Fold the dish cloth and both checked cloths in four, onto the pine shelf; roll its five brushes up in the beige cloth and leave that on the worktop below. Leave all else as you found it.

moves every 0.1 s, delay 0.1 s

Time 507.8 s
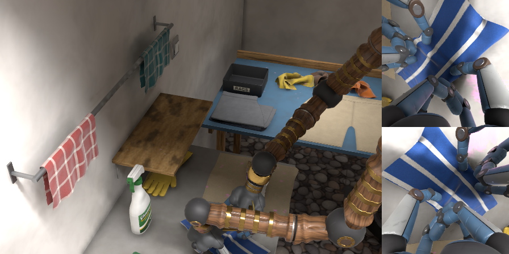C536 R537823535469593482436493576048t500474675i475500611m500541678r518500644e627738625 L517823519519592533564514424051t500529668i473500610m498458677r512500639e606753475

Rt500517494m499497501 Lt500508506
Rt500517493
Rt500516492
Rt500510495
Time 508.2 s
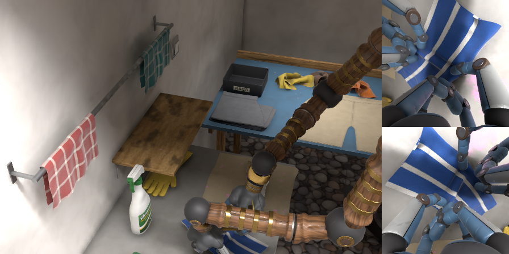C536 R536823536469593482436493577023t500493670i475500611m501536679r518500644e627738625 L517823519519593533564514424052t500529670i473500610m499458679r512500639e606753475

Rt500505498
hold
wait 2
Rt500501500 Lt500494505m501506501
hold
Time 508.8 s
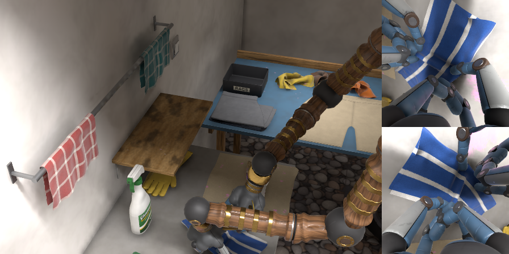C536 R536823535468593482436493577014t500501668i475500611m501535679r518500644e627738624 L517823519519593533564514424052t500529670i473500610m499458679r512500639e606753475

Lt500494505
Lt500491501m500506501
Rt500500501 Lt500487497m499506501
Lt500485495m498506501
